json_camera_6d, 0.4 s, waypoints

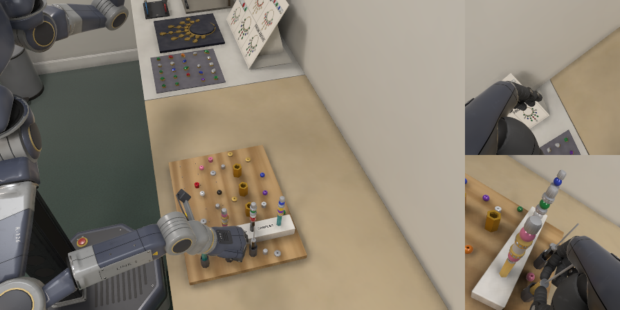R -8 237 993, 0 54 84, 97 -20 12, 3, tips 18 33 106, 18 57 108, 6 44 74, -10 40 66, -21 39 60. L -148 -479 1183, 1 67 74, -97 18 -15, 96, tips 15 12 123, 21 -106 124, 4 -106 125, -13 -107 122, -28 -104 102. Base. Camera 974, -1 -67 -74
{"right": {"position": [-0.008, 0.237, 0.993], "rotation": [-0.231, -0.818, 0.527, 0.973, -0.196, 0.122], "gripper": 0.003, "thumb": [0.018, 0.033, 0.106], "index": [0.018, 0.057, 0.108], "middle": [0.006, 0.044, 0.074], "ring": [-0.010, 0.040, 0.066], "little": [-0.021, 0.039, 0.060]}, "left": {"position": [-0.148, -0.479, 1.183], "rotation": [0.233, 0.721, -0.652, -0.972, 0.181, -0.147], "gripper": 0.096, "thumb": [0.015, 0.012, 0.123], "index": [0.021, -0.106, 0.124], "middle": [0.004, -0.106, 0.125], "ring": [-0.013, -0.107, 0.122], "little": [-0.028, -0.104, 0.102]}, "base": [0.000, 0.000, 0.000]}

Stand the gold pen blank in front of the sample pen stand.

{"right": {"position": [-0.009, 0.217, 0.970], "rotation": [-0.232, -0.817, 0.528, 0.973, -0.202, 0.115], "gripper": 0.000, "thumb": [0.018, 0.039, 0.104], "index": [0.019, 0.050, 0.105], "middle": [0.006, 0.044, 0.069], "ring": [-0.010, 0.040, 0.062], "little": [-0.020, 0.040, 0.055]}, "left": {"position": [-0.148, -0.479, 1.182], "rotation": [0.233, 0.721, -0.653, -0.972, 0.182, -0.146], "gripper": 0.096, "thumb": [0.015, 0.012, 0.123], "index": [0.021, -0.106, 0.124], "middle": [0.004, -0.106, 0.125], "ring": [-0.013, -0.107, 0.122], "little": [-0.028, -0.104, 0.102]}, "base": [0.000, 0.000, 0.000]}
